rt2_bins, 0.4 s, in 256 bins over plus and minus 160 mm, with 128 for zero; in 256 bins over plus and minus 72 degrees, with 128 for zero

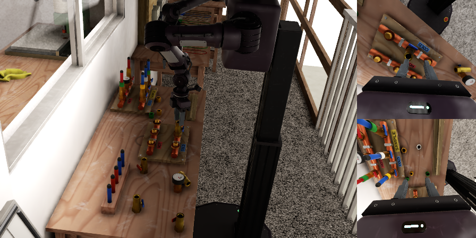R 380 -320 255, 0 0 -100, -100 -1 0, 46. L 291 25 152, 0 0 -100, -51 86 0, 40. Base. Camera 188 1592 1097, 6 -86 -51, -99 -10 6

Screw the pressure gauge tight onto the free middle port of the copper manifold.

0 128 128 128 128 128 128 148 120 199 133 128 128 190 99 128 128 128
